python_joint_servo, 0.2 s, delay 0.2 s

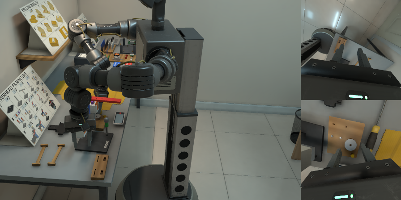R joints 95 -3 -127 128 -62 -29 24, 364 -73 83, 22 4 -98, 20 -98 0, 59. L joints 131 64 -134 117 -77 13 -130, 419 461 257, 0 0 -100, 100 4 0, 42. Torso joints 772. Base. Camera 338 1418 1002, -16 -85 -50, -99 16 4
right.servo_j([1.659, -0.044, -2.211, 2.231, -1.088, -0.505, 0.423])
right.gripper.move(0.059)
left.servo_j([2.293, 1.115, -2.335, 2.044, -1.349, 0.222, -2.265])
left.gripper.move(0.042)
torso.move(0.772)
base.move(0.000, 0.000, 0.000)

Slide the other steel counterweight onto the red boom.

right.servo_j([1.598, -0.050, -2.249, 2.209, -1.085, -0.605, 0.373])
